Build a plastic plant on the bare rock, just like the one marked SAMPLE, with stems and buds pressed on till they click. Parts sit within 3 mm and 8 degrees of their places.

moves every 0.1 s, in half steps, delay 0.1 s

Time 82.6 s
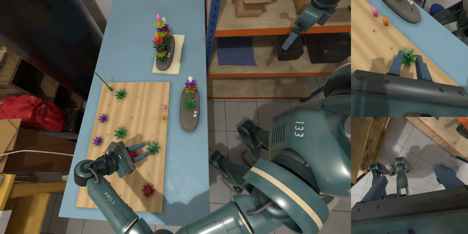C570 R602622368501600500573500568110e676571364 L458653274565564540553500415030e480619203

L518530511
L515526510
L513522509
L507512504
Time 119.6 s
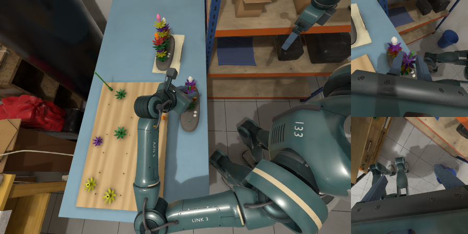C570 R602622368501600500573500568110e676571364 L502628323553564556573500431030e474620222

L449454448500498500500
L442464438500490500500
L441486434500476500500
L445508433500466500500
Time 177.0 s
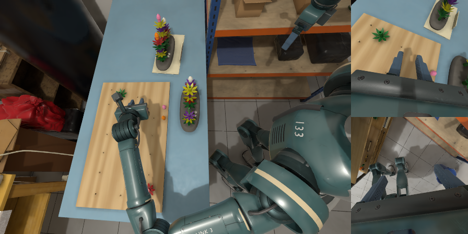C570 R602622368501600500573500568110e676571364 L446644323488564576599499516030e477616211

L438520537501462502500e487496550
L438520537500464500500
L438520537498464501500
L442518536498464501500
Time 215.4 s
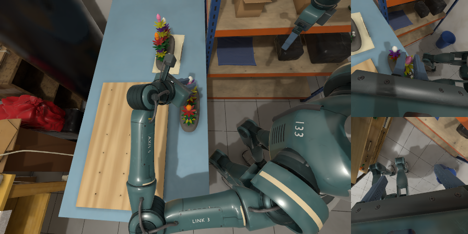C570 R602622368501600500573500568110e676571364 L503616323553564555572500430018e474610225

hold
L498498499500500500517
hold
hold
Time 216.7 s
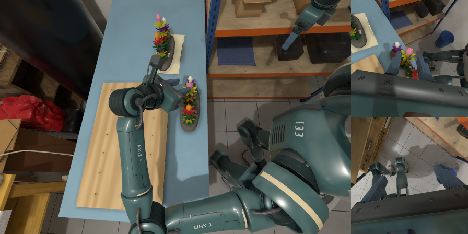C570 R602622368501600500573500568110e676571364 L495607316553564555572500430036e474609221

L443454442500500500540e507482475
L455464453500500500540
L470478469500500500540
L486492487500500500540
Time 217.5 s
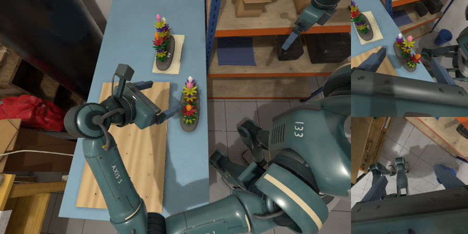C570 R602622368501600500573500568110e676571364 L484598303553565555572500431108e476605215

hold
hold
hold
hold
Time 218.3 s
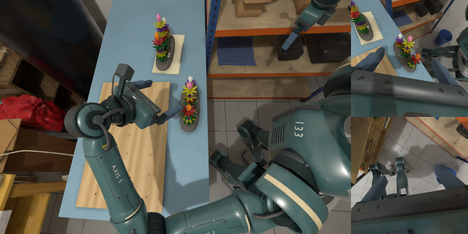C570 R602622368501600500573500568110e676571364 L484598304553564555572500431110e476605215

done
